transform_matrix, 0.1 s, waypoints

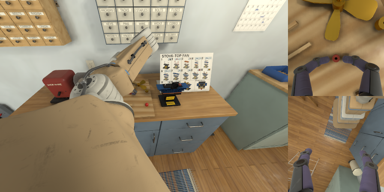R 295 -181 255, 0 0 -100, 0 100 0, 126, tips 0 -74 146, 0 74 147. L 203 661 10, 20 16 -97, 64 -77 0, 30, tips 0 23 130, 0 -23 131. Base. Head 65 42. Camera 54 78 520, 31 67 -67, 91 -42 0
right matrix: -1.000 0.001 -0.002 0.295 0.001 1.000 0.000 -0.181 0.002 0.000 -1.000 0.255; gripper: 0.126; thumb: 0.000 -0.074 0.146; index: 0.000 0.074 0.147
left matrix: 0.741 0.641 0.199 0.203 0.620 -0.767 0.164 0.661 0.257 0.002 -0.966 0.010; gripper: 0.030; thumb: 0.000 0.023 0.130; index: 0.000 -0.023 0.131
base: 0.000 0.000 0.000
head: 1.134 0.735

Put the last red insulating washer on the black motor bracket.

left matrix: 0.744 0.636 0.205 0.204 0.616 -0.772 0.158 0.661 0.259 0.009 -0.966 0.007; gripper: 0.029; thumb: 0.000 0.022 0.130
head: 1.126 0.736
